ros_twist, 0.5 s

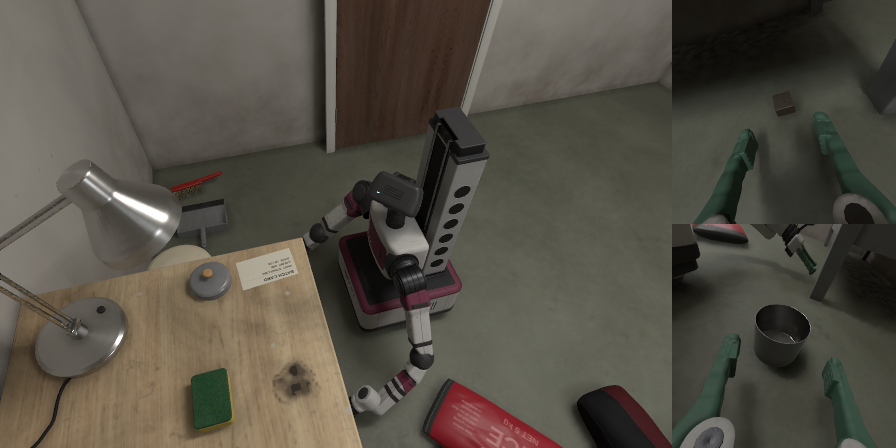R 469 -11 71, -15 89 -44, 99 17 0, 100. L 458 474 48, 84 6 -54, 7 -100 0, 70. Camera 523 856 1690, -18 -60 -78, -96 27 1

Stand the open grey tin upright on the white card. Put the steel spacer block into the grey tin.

right_twist: {linear: {x: -0.030, y: 0.090, z: -0.056}, angular: {x: 0.00, y: -0.01, z: 0.02}}
right_gripper: {position: 0.100}
left_twist: {linear: {x: 0.118, y: 0.005, z: -0.048}, angular: {x: 0.01, y: -0.14, z: -0.05}}
left_gripper: {position: 0.054}
